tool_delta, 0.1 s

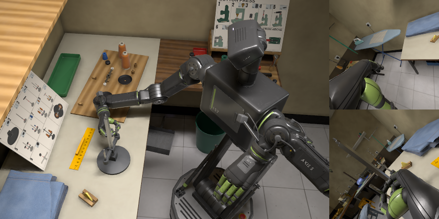R -193 1172 875, 84 2 -55, -55 0 -84, 0, tips 18 36 106, 19 54 108, 6 44 65, -10 40 58, -22 40 52. L 220 864 457, 0 100 1, 80 0 60, 96, tips 15 12 123, 21 -106 124, 4 -106 125, -13 -107 122, -28 -104 102. Base. Camera 1311, 2 75 66, 100 -2 0

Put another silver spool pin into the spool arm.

R506500500t500504498i500496497m500501498r500500500l500500500 B500500500
